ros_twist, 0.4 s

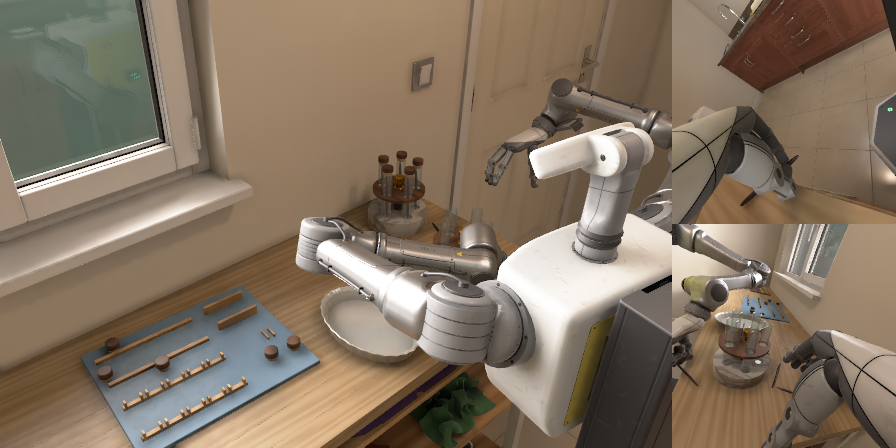R 559 -367 1025, -24 28 -93, 35 92 18, 104, tips 9 -10 133, 25 112 135, 6 113 135, -11 113 131. L 319 -172 843, 16 -13 -98, 62 78 0, 0, tips 18 -43 122, 19 -60 123, 7 -47 74, -11 -43 66. Base. Camera -424 741 1799, 73 -42 -54, -51 -86 -1

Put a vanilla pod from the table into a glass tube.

right_twist: {linear: {x: 0.000, y: 0.000, z: 0.000}, angular: {x: 0.00, y: 0.00, z: 0.00}}
right_gripper: {position: 0.104}
right_thumb: {thumb_x: 0.000, thumb_y: 0.000, thumb_z: 0.000}
right_index: {index_x: 0.000, index_y: 0.000, index_z: 0.000}
right_middle: {middle_x: 0.000, middle_y: 0.000, middle_z: 0.000}
right_ring: {ring_x: 0.000, ring_y: 0.000, ring_z: 0.000}
left_twist: {linear: {x: -0.001, y: -0.001, z: 0.013}, angular: {x: 0.00, y: 0.00, z: 0.00}}
left_gripper: {position: 0.000}
left_thumb: {thumb_x: 0.000, thumb_y: 0.000, thumb_z: 0.000}
left_index: {index_x: 0.000, index_y: 0.000, index_z: 0.000}
left_middle: {middle_x: 0.000, middle_y: -0.003, middle_z: -0.010}
left_ring: {ring_x: 0.000, ring_y: -0.003, ring_z: -0.005}
cmd_vel: {linear: {x: 0.000, y: 0.000}, angular: {z: 0.000}}
